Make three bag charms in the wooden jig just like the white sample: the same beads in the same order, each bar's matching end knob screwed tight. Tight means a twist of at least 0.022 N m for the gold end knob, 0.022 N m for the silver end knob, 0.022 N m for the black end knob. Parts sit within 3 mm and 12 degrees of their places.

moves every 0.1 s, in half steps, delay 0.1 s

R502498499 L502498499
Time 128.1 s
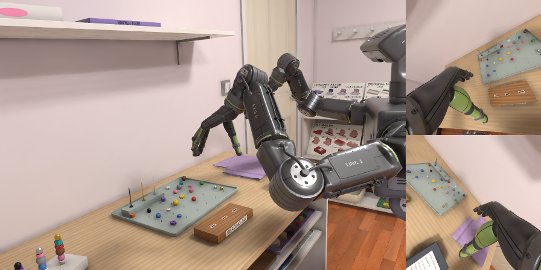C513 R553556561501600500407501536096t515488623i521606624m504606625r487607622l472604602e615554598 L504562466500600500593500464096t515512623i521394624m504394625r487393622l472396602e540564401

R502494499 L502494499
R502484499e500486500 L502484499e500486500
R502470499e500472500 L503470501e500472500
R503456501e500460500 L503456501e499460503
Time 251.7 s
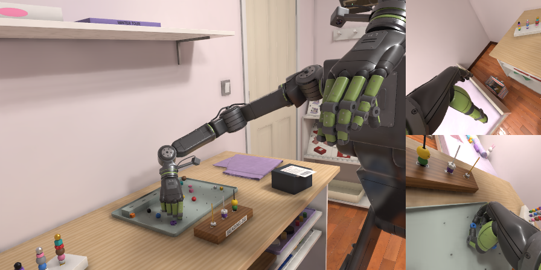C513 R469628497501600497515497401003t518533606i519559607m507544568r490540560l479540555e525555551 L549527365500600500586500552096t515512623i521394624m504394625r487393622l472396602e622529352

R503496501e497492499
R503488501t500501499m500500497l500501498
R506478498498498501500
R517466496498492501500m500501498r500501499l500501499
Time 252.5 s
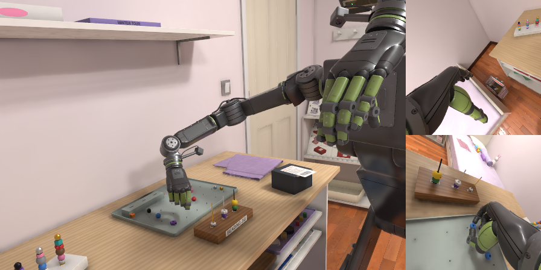C513 R480616495501600497532497405004t518533606i518559608m507545564r490542557l478541552e527548560 L549527365500600500586500552096t515512623i521394624m504394625r487393622l472396602e622529352

R600434486500470500500
R607436486501470497500
R605444486501470497500
R593452486499470498500e506474517
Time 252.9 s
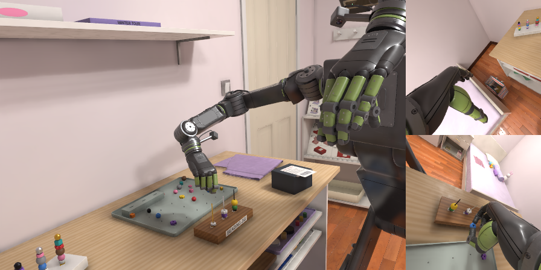C513 R501603493501600497552497415004t518533606i518559608m507545564r490542557l478541552e531542569 L549527365500600500586500552096t515512623i521394624m504394625r487393622l472396602e622529352

R576464489499472498500
R561476492499474498500
R543490494501478497500
R526500496501484497500
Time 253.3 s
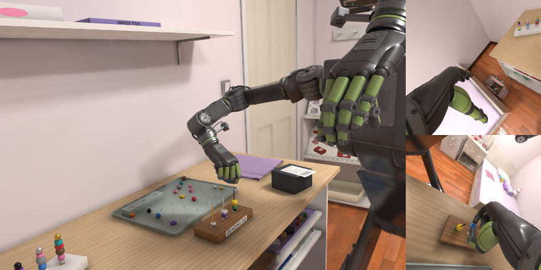C513 R514598491502600498567497426004t518533606i518559608m507545564r490542557l478541552e531539571 L549527364500600500586500552096t515512623i521394624m504394625r487393622l472396602e622529352

R515506498499490498500
hold
R503500501
hold
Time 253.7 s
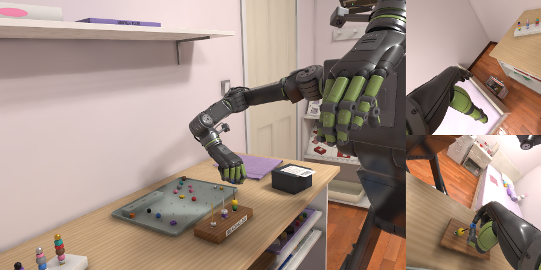C513 R516599491503600497571496429004t518533606i518559608m507545564r490542557l478541552e531540570 L549527365500600500586500552096t515512623i521394624m504394625r487393622l472396602e622529352

hold
R502500499
R502502499
R503506501
R503508501501500502500
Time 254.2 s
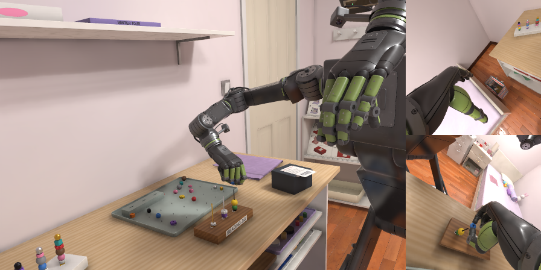C513 R516600491503600497570496429004t518533606i518559608m507545564r490542557l478541552e531540570 L549527364500600500586500552096t515512623i521394624m504394625r487393622l472396602e622529352

R503510501t499501499i501495497r499501500
R502510499
R500508500
R501508502
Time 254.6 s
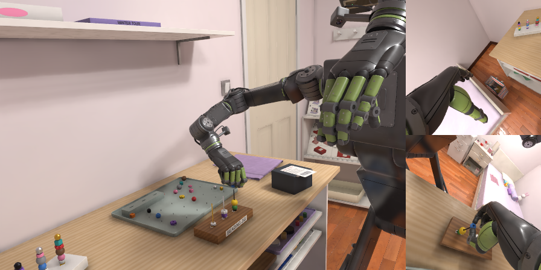C513 R516602491503600498570496429004t517533606i518559608m507545564r490542558l478541552e531541569 L549527364500600500586500552096t515512623i521394624m504394625r487393622l472396602e622529352

R503508501
R503510501
R502510499
R502508499
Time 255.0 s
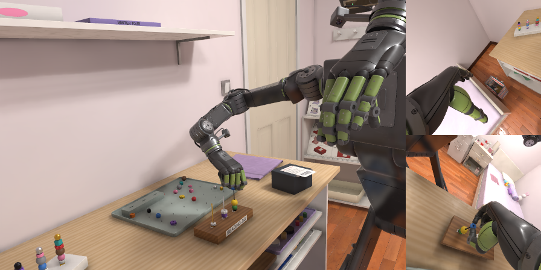C513 R516605491503600498571496429004t517533606i518559608m507545564r490542558l478541552e531542569 L549527364500600500586500552096t515512623i521394624m504394625r487393622l472396602e622529352

R503508501
R503508501
R503508501
R503510501
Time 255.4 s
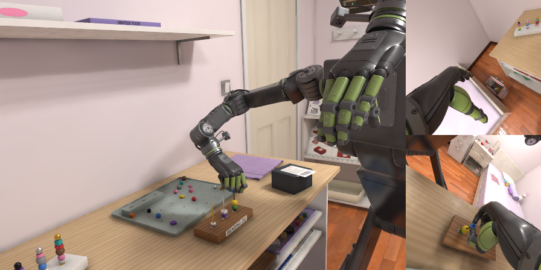C513 R516607491503600498571496429004t517533606i518559608m507545564r490542558l478541552e531543569 L549527364500600500586500552096t515512623i521394624m504394625r487393622l472396602e622529352

R503508501
R502504499
hold
hold
